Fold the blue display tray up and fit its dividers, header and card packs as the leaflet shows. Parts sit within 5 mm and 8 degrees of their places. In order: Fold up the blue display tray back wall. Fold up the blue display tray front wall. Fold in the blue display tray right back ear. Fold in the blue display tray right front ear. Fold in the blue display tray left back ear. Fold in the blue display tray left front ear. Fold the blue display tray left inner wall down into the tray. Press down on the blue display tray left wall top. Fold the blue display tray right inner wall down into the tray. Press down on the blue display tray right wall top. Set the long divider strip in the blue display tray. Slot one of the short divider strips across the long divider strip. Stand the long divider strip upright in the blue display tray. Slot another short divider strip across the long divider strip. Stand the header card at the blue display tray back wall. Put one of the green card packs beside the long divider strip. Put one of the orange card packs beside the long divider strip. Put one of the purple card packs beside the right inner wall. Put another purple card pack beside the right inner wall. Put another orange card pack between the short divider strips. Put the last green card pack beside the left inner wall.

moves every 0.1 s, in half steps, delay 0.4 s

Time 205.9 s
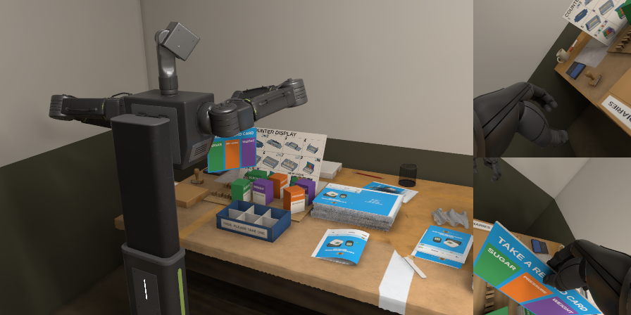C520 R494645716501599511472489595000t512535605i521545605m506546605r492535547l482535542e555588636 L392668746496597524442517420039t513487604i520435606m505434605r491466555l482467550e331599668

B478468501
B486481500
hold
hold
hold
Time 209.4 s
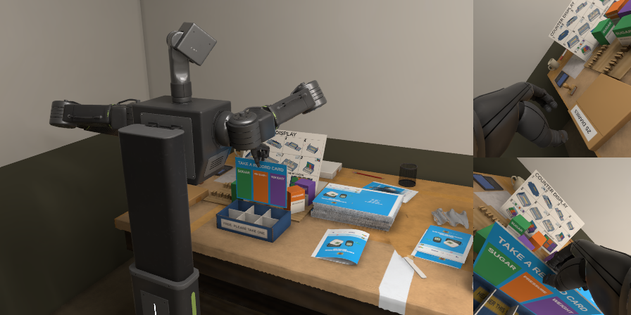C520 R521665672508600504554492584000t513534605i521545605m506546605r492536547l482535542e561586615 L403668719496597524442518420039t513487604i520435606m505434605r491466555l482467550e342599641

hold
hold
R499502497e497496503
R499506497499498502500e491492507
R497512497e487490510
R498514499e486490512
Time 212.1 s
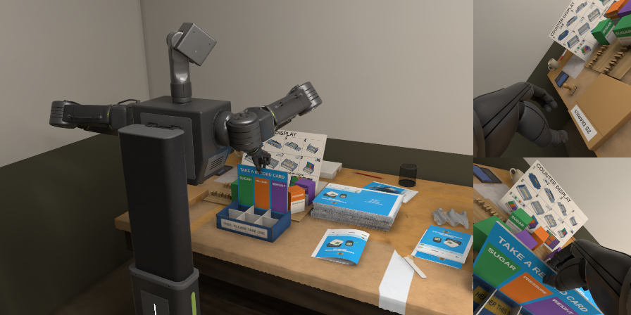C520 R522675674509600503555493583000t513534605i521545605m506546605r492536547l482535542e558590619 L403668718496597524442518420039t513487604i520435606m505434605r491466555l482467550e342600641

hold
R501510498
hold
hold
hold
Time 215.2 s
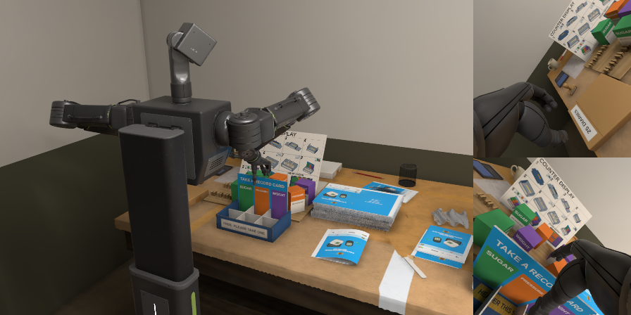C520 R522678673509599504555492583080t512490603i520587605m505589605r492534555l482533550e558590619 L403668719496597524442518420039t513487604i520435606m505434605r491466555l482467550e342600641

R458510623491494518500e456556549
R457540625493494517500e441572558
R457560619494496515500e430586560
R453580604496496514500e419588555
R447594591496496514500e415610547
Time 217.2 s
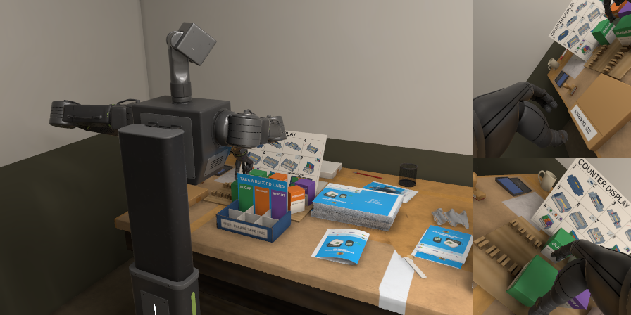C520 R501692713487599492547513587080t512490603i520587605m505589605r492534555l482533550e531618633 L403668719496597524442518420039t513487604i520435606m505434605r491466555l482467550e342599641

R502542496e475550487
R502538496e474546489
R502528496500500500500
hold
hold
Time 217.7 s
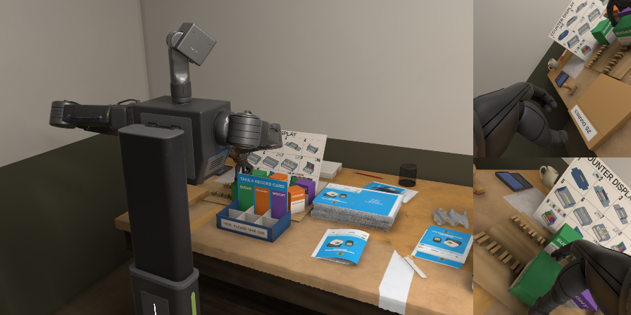C520 R501700713487599491548514587080t512490603i520587605m505589605r492534555l482533550e528626632 L403668719496597524442518420039t513487604i520435606m505434605r491466555l482467550e342599641

hold
hold
Rt500502501m500498500
Rt500504501m500495500
Rt500504501i500499500
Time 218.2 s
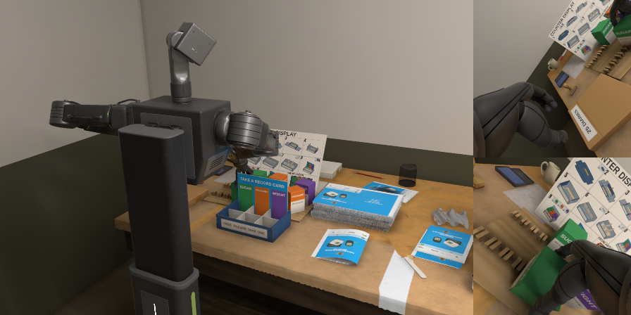C520 R501704713487599491548514587080t512490603i520588605m505589605r492534555l482533550e525630631 L403668719496597524442518420039t513487604i520435606m505434605r491466555l482467550e342599641

Rt500504501m500495500
Rt500499500m500495500
Rm500495500
Rm501500500
Rt500513503i500495501m500495500r500500499l500500499
Rt501526503i500489502m500489499r500500497l500500498
Rt501536502i499484503m499483499
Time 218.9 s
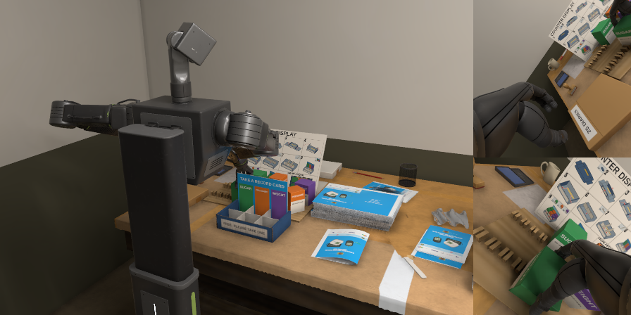C520 R501704713487599491548514587080t512492604i520587605m505582605r492534555l482533550e525630631 L403668719496597524442518420039t513487604i520435606m505434605r491466555l482467550e342599641

Rl500500498
Rt501533501r500500498l501500498
R500496496r500500498
R500476494r500500498l500500498
R500450496e521494496
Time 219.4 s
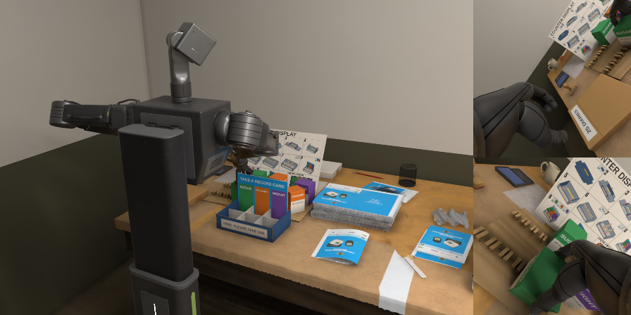C520 R501703713487599491548514587073t512496605i519583606m505579605r492534553l482533547e526630631 L403668718496597524442518420039t513487604i520435606m505434605r491466555l482467550e342599641

R502420496m500484498r500500498l500500498e533480499
R502402496500498500500
R498412495500486500500
R492430492500472500500r500501498l500501499
R486450488500458500500
R482458486500452500500
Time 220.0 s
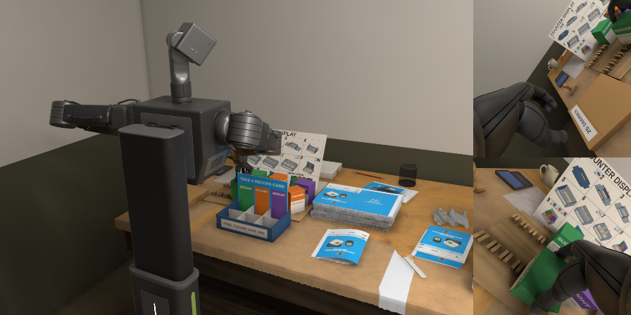C520 R501696713487599491548514587072t512496605i519583606m505579605r492534550l482533545e531628630 L403668719496597524442518420039t513487604i520435606m505434605r491466555l482467550e342599641

R475462481500450500500
R468462478499450502500
R459462474499448502500r499501499l500501499e516482498
R452462469499448502500e513480501
R445464464500448500500e511480500
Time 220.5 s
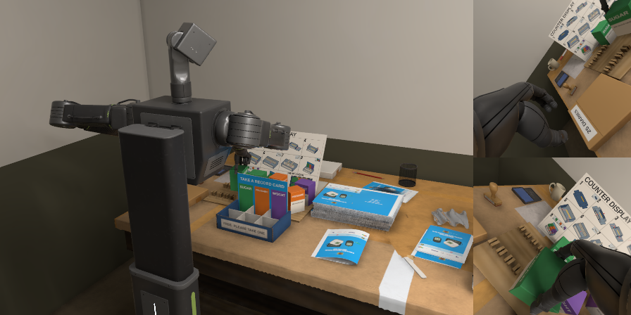C520 R499684711490599489528514595072t512496605i519583606m505579605r492535548l482534543e537624629 L403668719496597524442518420039t513487604i520435606m505434605r491466555l482467550e342599641

R441468458500450500500
R443474450500450500500
R444480442499450502500
R452486433499448502500
R461494421499448502500
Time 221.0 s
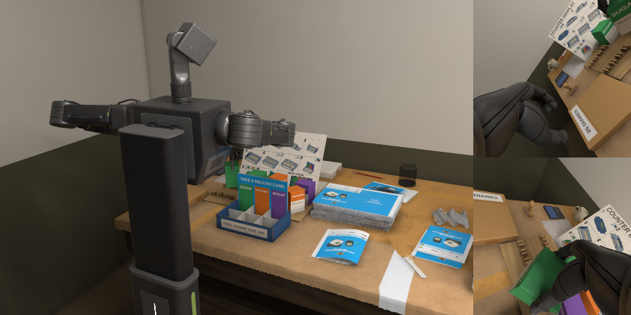C520 R490677706495599486493514599072t512496605i519583606m505579605r491535547l482535543e540620629 L403668719496597524442518420039t513487604i520435606m505434605r491466555l482467550e342599641

R478504407499448502500
R494514394499450502500e552506463
R514522382498450499500
R528528375498450499500
R539534375497448501500t500532501r500501500
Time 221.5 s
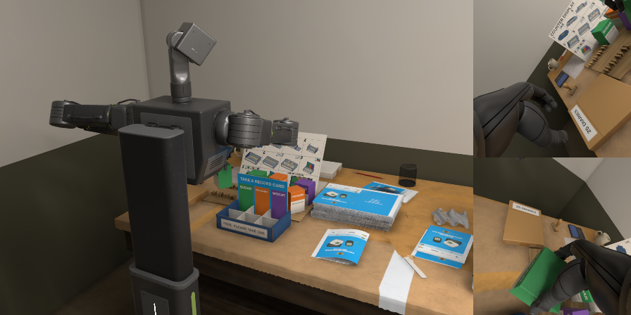C520 R481675694500599485459514590072t512496605i519583606m505579605r491535547l482535543e545620626 L403668719496597524442518420039t513487604i520435606m505434605r491466555l482467550e342599641

R543538379497448501500
R544540395497450501500
R539540412497454501500
R526528442497468501500
R516516468498482499500
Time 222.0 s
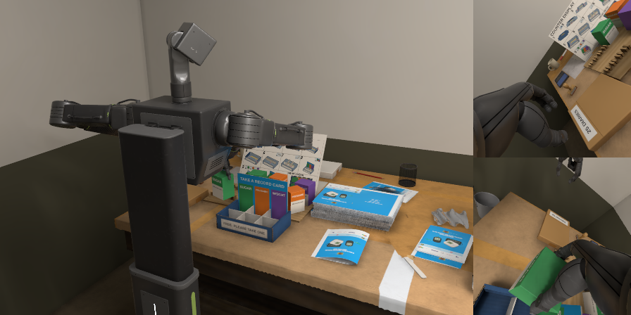C520 R484680672505599486431514571072t512496605i519583606m505579605r491536547l482535543e558622615 L403668719496597524442518420039t513487604i520435606m505434605r491466555l482467550e342599641

hold
hold
hold
hold
hold
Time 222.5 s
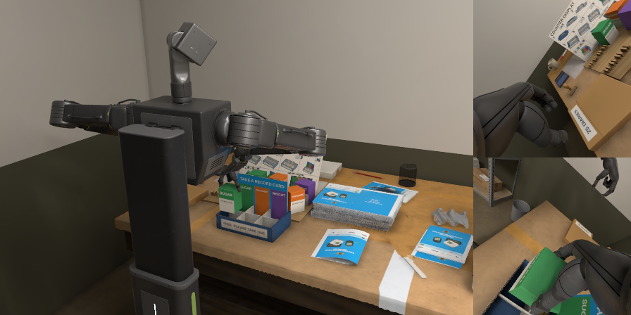C520 R490686659508599487415514552072t511496605i519582606m505579605r491536547l482535543e564624608 L403668718496597524442518420039t513487604i520435606m505434605r491466555l482467550e342599641

R502504496497502501500
R503510499497504501500
R501518498t502532501m500484499
R501522498
R501524498
R501524498
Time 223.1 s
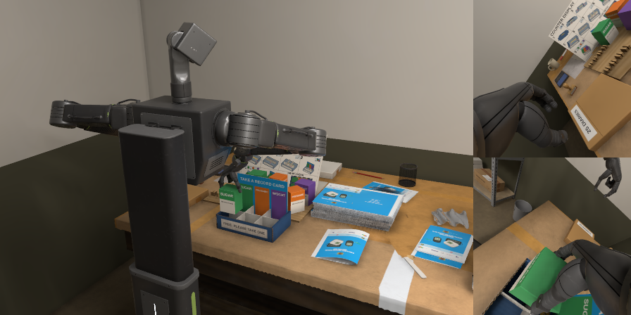C520 R491687658508599486416514552072t511496605i519582606m505579605r491536547l482535543e563624608 L403668718496597524442518420039t513487604i520435606m505434605r491466555l482467550e342599641

R501520498e494506504
R499518497e494506504
R501510498e497502503
Re497502503
hold
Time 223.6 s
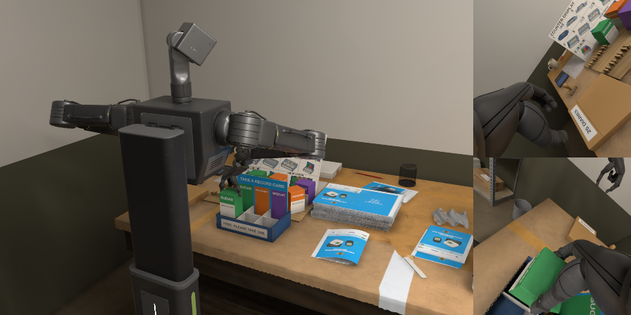C520 R491692659508599485416515552072t512496605i520582606m505579606r491536547l482535543e562627607 L403668719496597524442518420039t513487604i520435606m505434605r491466555l482467550e342599641

hold
Rt503531501
hold
R500510496
R500530496503498499500
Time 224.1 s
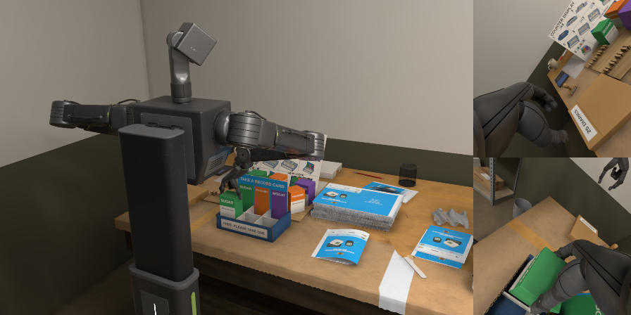C520 R491694659508599485416515552072t512496605i520582606m505579606r491536547l482535543e562627608 L403668719496597524442518420039t513487604i520435606m505434605r491466555l482467550e342599641

R500546496
R499546497
R499540497503500499500
R501534498
R501526498
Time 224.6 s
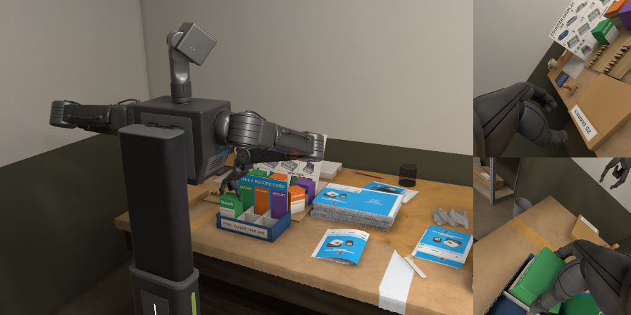C520 R491698659508599486416515552072t513496605i519582606m505579606r491536547l482535543e561629607 L403668719496597524442518420039t513487604i520435606m505434605r491466555l482467550e342599641

R501514498
hold
Rt500532501
hold
hold
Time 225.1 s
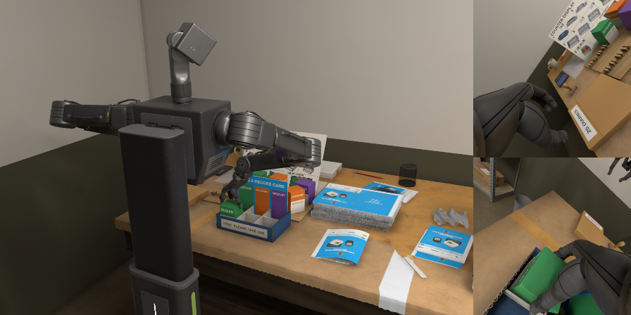C520 R491705659509599487416514552072t513496605i519582606m505579606r491536547l482535543e559633607 L403668719496597524442518420039t513487604i520435606m505434605r491466555l482467550e342599641

R500500496t500516502i499494501m500492500
Rt501500500i500501500m500499500
Rt501499500m500501500
Rt501500500i500501500m500502500
Rt501500500i500501500m500502500
Rm500502500
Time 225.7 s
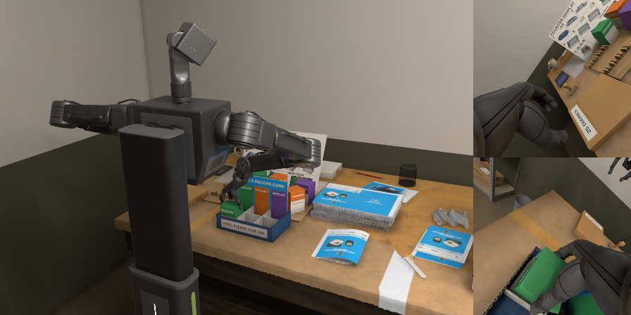C520 R491705659509599487416514552073t512495605i519582606m505579606r491536547l482535543e559633607 L403668719496597524442518420039t513487604i520435606m505434605r491466555l482467550e342599641

hold
hold
hold
Rt500501500i501500500
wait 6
Rt500502500
Rt500503500
Rt501504501
Rt501504501
hold
Rt500503500i499500500
Rt500502500
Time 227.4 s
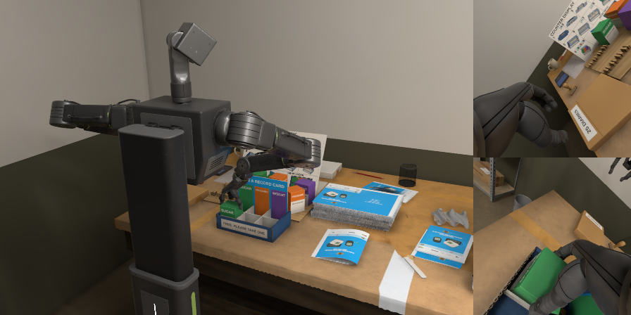C520 R491705659509599487416514552075t513495604i519584606m505582606r491536547l482535543e559633607 L403668719496597524442518420039t513487604i520435606m505434605r491466555l482467550e342599641

hold
Ri500499500
hold
hold
hold
Ri501500500
hold
Ri501501500
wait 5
Ri500499500
hold
Ri499500500
hold
hold
Ri500499500
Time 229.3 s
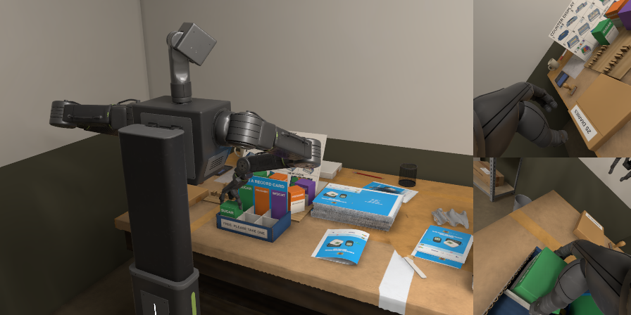C520 R491705659509599487416514552075t513495604i520584606m505582606r491536547l482535543e559633607 L403668719496597524442518420039t513487604i520435606m505434605r491466555l482467550e342599641

hold
hold
Ri500499500
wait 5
R501484498
R501456498
R501426498e519460506
R501404498e523448507
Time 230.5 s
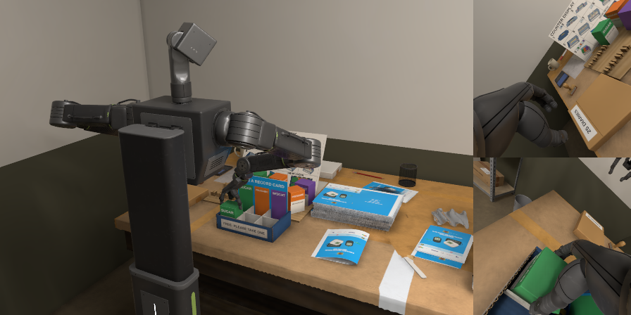C520 R491705658509599487416514552074t513495604i519582606m505582606r491536547l482535543e559633607 L403668718496597524442518420039t513487604i520435606m505434605r491466555l482467550e342599641

R514394502500504500500t499497500i501502500m500504500r500500501l500499501e527442503
R535388510499512502500t499496500i501503500m500505500r500498505l500498505e534438490
R561390519499520502500t499496500i501503500r500499504l500499503
R582398527500524500500i500502499r500497504l501498503
R598410534500526500500i500502499r500499504l501499503
